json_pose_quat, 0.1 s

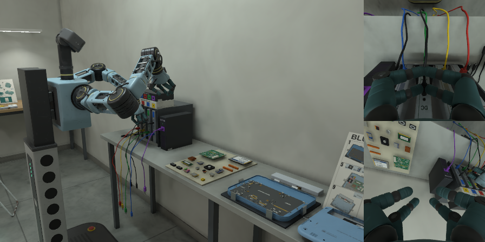R 418 -333 1121, 50 18 -85, -34 94 1, 36, tips 19 -26 111, 19 26 111, -19 18 131, -19 -19 131. L 456 1 889, 21 0 -98, 0 100 0, 0, tips 19 5 108, 19 -5 108, -19 -9 108, -19 9 108. Base. Camera -377 -1464 1324, 60 76 -24, 78 -62 -1
{"right": {"position": [0.418, -0.333, 1.121], "rotation": [0.270, -0.164, 0.947, 0.050], "gripper": 0.036, "thumb": [0.019, -0.026, 0.111], "index": [0.019, 0.026, 0.111], "middle": [-0.019, 0.018, 0.131], "ring": [-0.019, -0.019, 0.131]}, "left": {"position": [0.456, 0.001, 0.889], "rotation": [0.106, 0.001, 0.994, -0.001], "gripper": 0.000, "thumb": [0.019, 0.005, 0.108], "index": [0.019, -0.005, 0.108], "middle": [-0.019, -0.009, 0.108], "ring": [-0.019, 0.009, 0.108]}, "base": [0.000, 0.000, 0.000]}

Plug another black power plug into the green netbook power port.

{"right": {"index": [0.019, 0.027, 0.111]}, "left": {"position": [0.467, 0.001, 0.889], "rotation": [0.101, -0.003, 0.995, -0.002], "thumb": [0.019, -0.010, 0.093], "index": [0.019, 0.015, 0.084], "middle": [-0.019, 0.013, 0.084], "ring": [-0.019, -0.011, 0.085]}}
